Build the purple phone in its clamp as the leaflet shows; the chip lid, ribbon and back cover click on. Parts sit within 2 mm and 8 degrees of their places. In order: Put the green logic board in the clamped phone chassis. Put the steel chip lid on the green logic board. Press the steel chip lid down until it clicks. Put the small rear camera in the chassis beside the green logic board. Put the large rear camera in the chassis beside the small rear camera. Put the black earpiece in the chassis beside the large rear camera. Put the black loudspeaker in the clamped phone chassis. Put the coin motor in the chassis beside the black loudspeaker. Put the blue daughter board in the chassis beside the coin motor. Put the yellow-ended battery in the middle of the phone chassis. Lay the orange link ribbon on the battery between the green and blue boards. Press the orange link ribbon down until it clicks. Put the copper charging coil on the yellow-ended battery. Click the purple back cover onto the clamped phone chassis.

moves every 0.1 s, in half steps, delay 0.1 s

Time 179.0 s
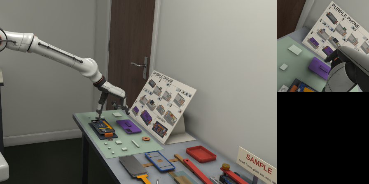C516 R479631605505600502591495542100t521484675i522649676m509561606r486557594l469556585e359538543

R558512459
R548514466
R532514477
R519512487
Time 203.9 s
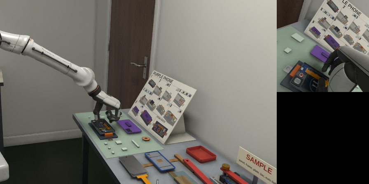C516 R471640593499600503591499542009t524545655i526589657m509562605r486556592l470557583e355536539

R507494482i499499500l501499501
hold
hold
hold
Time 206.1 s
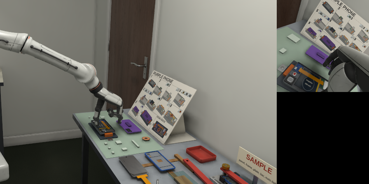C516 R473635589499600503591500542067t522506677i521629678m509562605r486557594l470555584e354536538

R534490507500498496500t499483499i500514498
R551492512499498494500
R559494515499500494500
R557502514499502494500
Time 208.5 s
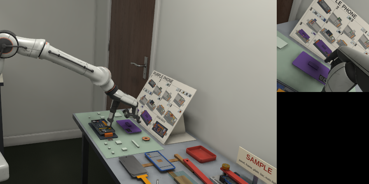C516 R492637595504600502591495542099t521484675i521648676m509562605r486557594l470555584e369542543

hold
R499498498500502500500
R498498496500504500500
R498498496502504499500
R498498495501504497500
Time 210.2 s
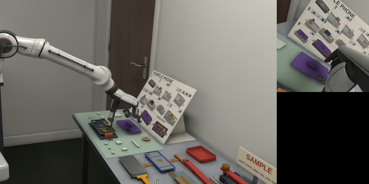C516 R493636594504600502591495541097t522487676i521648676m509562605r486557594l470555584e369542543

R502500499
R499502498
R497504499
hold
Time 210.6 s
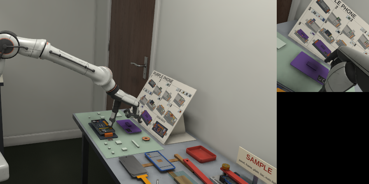C516 R494637594504600502591495542099t521485675i521648676m509562605r486557594l470555584e370542543

R497500499
R497500499
Rt500499500
R495500498
R495500498501500497500
Rt501500500
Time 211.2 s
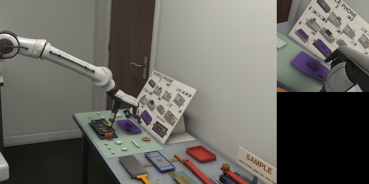C516 R493637594504600502591496542099t521484675i521648676m509562605r486557594l470555584e370542543

hold
hold
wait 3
R499500498
R498500496502502499500t500502501
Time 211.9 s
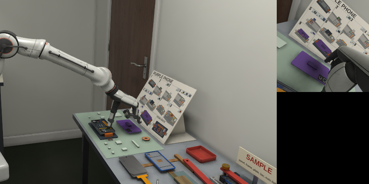C516 R493637594505600502591495542100t522483675i521648676m509562605r486557594l470555584e370542543

R499500494502504499500
R499500494499506498500
R500500496499504498500
R498500496
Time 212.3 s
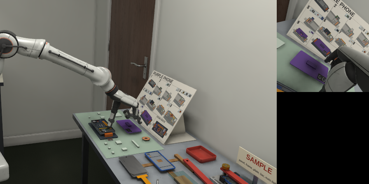C516 R493637593504600502592495539099t522484675i521648676m509562605r486557594l470555584e369542543

R498500496502502499500
hold
hold
R497500499499500498500
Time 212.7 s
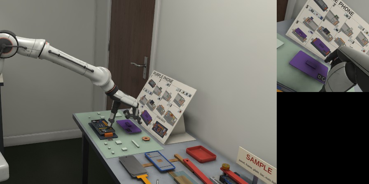C516 R493637593504600502592495538099t522485675i521648676m509562605r486557594l470555584e369542543

hold
hold
R500500500
hold
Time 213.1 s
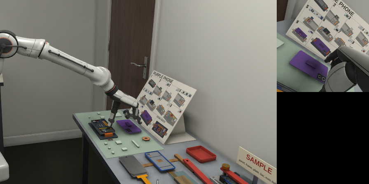C516 R493637593505600502592495538099t522485675i521648676m509562605r486557594l470555584e369542543

Rt499500500
hold
R497498499
R497496499
R499494498
R499492498
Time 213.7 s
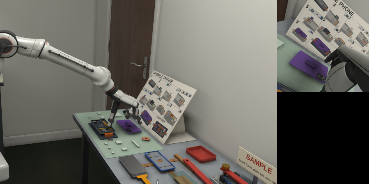C516 R493637593505600502592495538099t521484675i521648676m509562605r486557594l470555584e369542543

R499488498
R498484501
R498480501
R497482499
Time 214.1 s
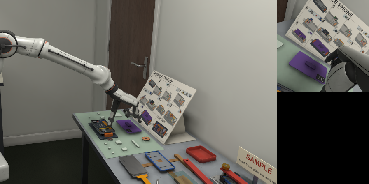C516 R493635593505600502592495538099t521485675i521648676m509562605r486557594l470555584e369542543

R499490498
hold
hold
hold
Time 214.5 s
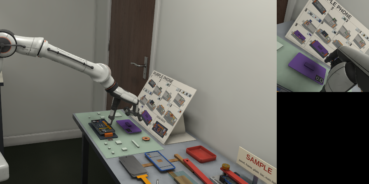C516 R493633593505600502592495538099t521485675i521648676m509562605r486557594l470555584e368541543

R496496500500504500500t500505501i500489502
R493494499500508500500
R488494499500512500500t500504501i500492501
R488494499500516500500t500506500i500496500
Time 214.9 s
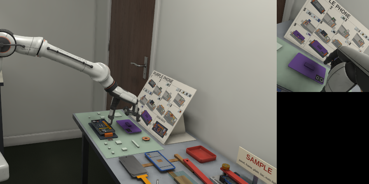C516 R493633593505600502594495534089t521489676i521638678m509562605r486557594l470555584e367541543

R488494499500518500500i500496500
R487494499501520502500t500505500i500496500
R483494501501524502500t500505500i500496500
R483494501500526500500t500505500i500496500
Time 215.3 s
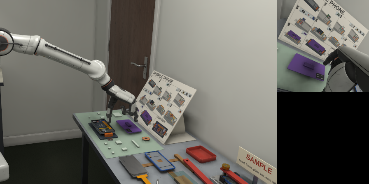C516 R490632593504600502598495520080t521496677i521632678m509562605r486557594l470555584e364540543

R480496500500528500500t500505500i500496500
R480496500501528502500t500505500i500496500
R478496501501530502500t500505500i500496500
R478496501499530503500t500505500i500496500
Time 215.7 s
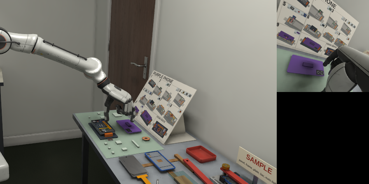C516 R487631593504600503600496501072t521502677i521628678m509562605r486557594l470555584e361539544

R478496501499530503500t500505500i500496500
R480496500500532500500t500505500i500496500
R480498500500532500500t500505500i500496500
R479500498501530502500t500505500i500496500
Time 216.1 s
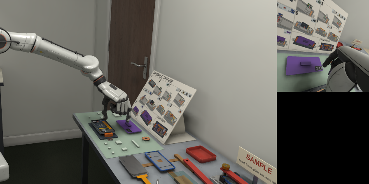C516 R482631593505600503597496474062t521509677i521622678m509562605r486557594l470555584e360539546

R478500501501530502500t500505500i500496500
R478498501501532502500t500504500i500496500
R478500501501532502500t500504500i500496500
R478502499501530502500t500504500i500495499
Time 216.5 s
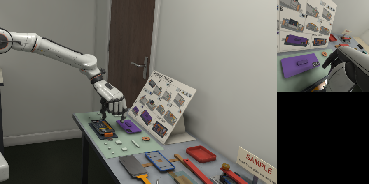C516 R478631593505600503588497452053t521514677i522617678m509562605r486557594l470555584e360539548

R478500501501530502500t500504500i500495497
R478500501501530502500t501504499i500495493
R480502500501528502500t500504497i500495491
R482502499501528502500t500504495i500496491
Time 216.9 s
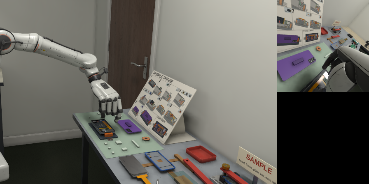C516 R473631594506600503574498433044t522520676i522609673m509562605r486557594l470555584e361540551

R482502499501526502500t499504492i500496491
R482502499501524502500t500503494i501496491
R484500498501522502500t500500499i502496492
R484502498501520502500t500503495i501496495
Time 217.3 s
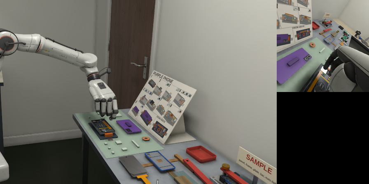C516 R470631593506600503560499420036t522525668i523603660m509562605r486557594l470555584e363542554

R487504499500518500500t501505490i501496498
R488502499500516500500t501505490i500496500
R489502500500514500500t501504491i500495500
R489502500501512502500t501504495i501495500
